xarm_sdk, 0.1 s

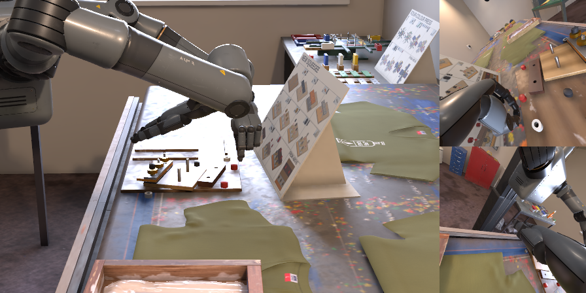R 322 -351 190, -2 4 -100, -50 86 5, 28, tips 58 103 74, 33 143 96, 6 153 101, -22 145 97. L 627 43 36, -3 -1 -100, 9 100 -2, 0, tips 16 -35 123, 25 -59 124, 6 -44 65, -13 -42 57. Base. Camera -84 -1615 657, 35 88 -32, 93 -37 0
right.set_servo_cartesian([321.9, -351.5, 190.0, 177.2, 0.3, -149.7])
right.set_gripper_position(250)
right.move_thumb(58.2, 103.2, 73.7)
right.move_index(33.3, 142.9, 96.4)
right.move_middle(5.6, 153.2, 101.1)
right.move_ring(-21.9, 144.7, 96.9)
left.set_servo_cartesian([626.6, 42.9, 35.6, -179.0, -1.8, 174.6])
left.set_gripper_position(4)
left.move_thumb(16.1, -34.6, 122.5)
left.move_index(24.6, -59.1, 123.9)
left.move_middle(5.6, -44.1, 64.6)
left.move_ring(-13.4, -41.6, 57.4)
base.move(0.0, 0.0, 0.0)

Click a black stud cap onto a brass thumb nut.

right.set_servo_cartesian([321.4, -350.3, 190.6, 177.3, 0.3, -149.6])
right.set_gripper_position(254)
right.move_thumb(58.7, 103.1, 73.7)
right.move_middle(5.6, 154.1, 101.0)
right.move_ring(-21.8, 144.6, 97.0)
left.set_servo_cartesian([608.6, 64.9, 51.8, -171.6, 11.5, 170.7])
left.set_gripper_position(0)
left.move_thumb(18.1, -42.6, 120.5)
left.move_index(23.6, -51.4, 121.1)
left.move_middle(5.6, -44.8, 63.3)
left.move_ring(-13.3, -41.4, 57.4)
